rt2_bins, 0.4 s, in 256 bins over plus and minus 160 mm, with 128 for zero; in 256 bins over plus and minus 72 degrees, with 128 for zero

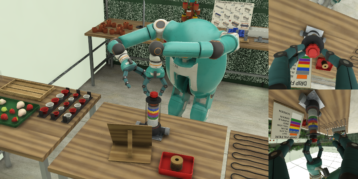R 547 -42 247, 27 81 -52, -95 31 -1, 109, tips 0 -64 146, 12 63 146, -12 62 146. L 588 87 248, 0 0 -100, -53 85 0, 45, tips 0 32 146, 12 -31 147, -12 -31 147. Base. Camera 1661 782 975, -69 -53 -49, -61 79 1

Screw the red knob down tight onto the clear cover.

0 128 128 128 128 128 128 33 128 128 128 128 128 128 128 128 128 128 128 128 128 128 125 217 128 123 128 128 133 128 128 133 128 128 128 128
